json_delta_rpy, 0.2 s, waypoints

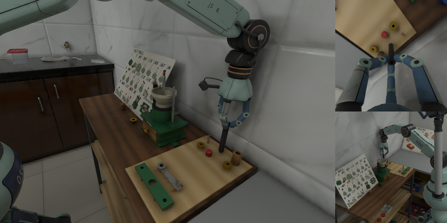R 618 -211 126, 1 0 -100, 97 26 1, 11, tips 0 -12 146, 13 8 146, -12 7 146. Base. Camera 196 -485 394, 51 73 -45, 83 -55 4

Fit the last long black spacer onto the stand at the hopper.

{"arm": {"position": {"x": -11.4, "y": 16.4, "z": 64.0}, "grip": 0.00, "thumb": {"thumb_x": 0.0, "thumb_y": 11.8, "thumb_z": -5.8}, "index": {"index_x": -17.0, "index_y": -11.0, "index_z": -11.0}, "middle": {"middle_x": 15.0, "middle_y": -8.0, "middle_z": -9.0}}, "base": {"forward": -0.1, "left": -0.5, "turn_left": 0.0}}
